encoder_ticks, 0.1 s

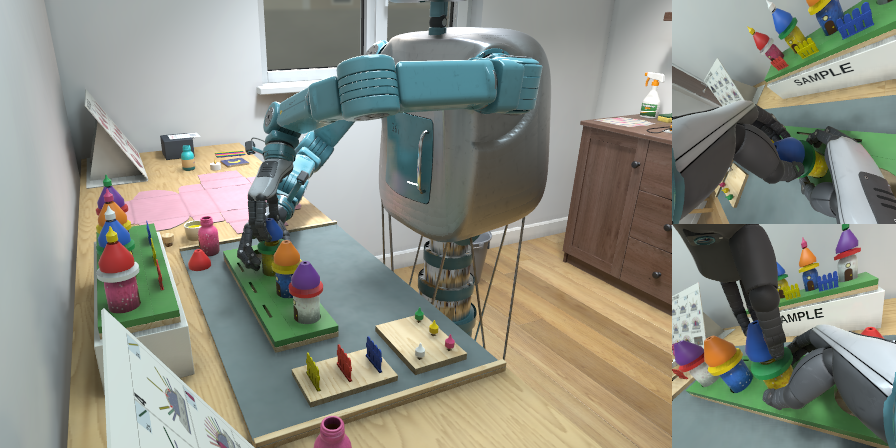R joints 42 22 -66 96 14 -28 99, 494 83 62, 0 86 -50, 100 0 0, 50, tips 15 14 124, 21 79 126, 4 79 125. L joints 102 9 -110 94 69 -100 134, 498 84 124, -5 6 -100, -65 -76 -2, 40, tips 16 -18 124, 20 -72 125, 4 -74 125. Torso joints 296. Base. Camera 753 1012 520, -37 -85 -37, -92 40 -1
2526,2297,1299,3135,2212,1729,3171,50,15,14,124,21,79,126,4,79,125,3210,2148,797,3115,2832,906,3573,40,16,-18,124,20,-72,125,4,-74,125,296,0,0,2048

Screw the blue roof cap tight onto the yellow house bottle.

2526,2297,1298,3135,2213,1730,3171,50,15,14,124,21,79,126,4,79,125,3207,2153,796,3121,2824,913,3581,25,16,-36,121,21,-61,123,4,-66,123,296,0,0,2048
